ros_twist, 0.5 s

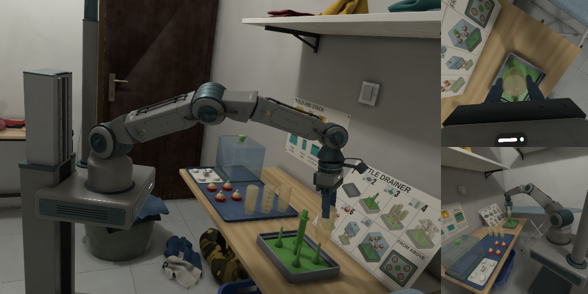R 758 -146 198, 15 -9 -99, -52 -85 0, 47. Base. Camera 421 -1071 625, 0 96 -29, 99 4 12

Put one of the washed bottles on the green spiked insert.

twist: {linear: {x: -0.004, y: 0.009, z: -0.065}, angular: {x: -0.01, y: -0.02, z: 0.00}}
gripper: {position: 0.037}
cmd_vel: {linear: {x: 0.000, y: 0.000}, angular: {z: 0.000}}
